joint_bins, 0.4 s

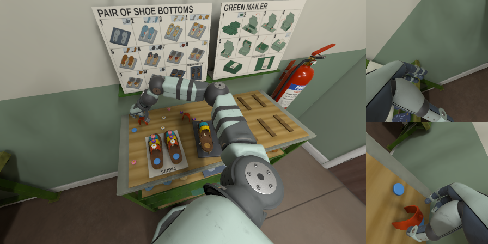R joints 95 42 90 89 56 11 -90, 609 -176 962, 15 -16 -98, 77 64 2, 34, tips 13 7 105, 13 71 105, 5 36 63, -8 33 55. L joints 157 -10 -54 119 -50 -13 -14, 448 357 1106, 0 0 -100, -100 0 0, 81, tips 13 10 103, 18 -89 104, 3 -89 105, -11 -90 102. Torso joints 727. Base. Head -41 49. Camera 113 -52 1456, 49 -43 -76, -66 -75 0

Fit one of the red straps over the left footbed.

119 126 121 115 112 128 117 108 128 128 128 128 128 128 128 128 128 128 128 128 128 128 128 128 128 128 128 255 128 128 128 128 128 128 128 128 128 128 128 128 128 128 128 128 128 128
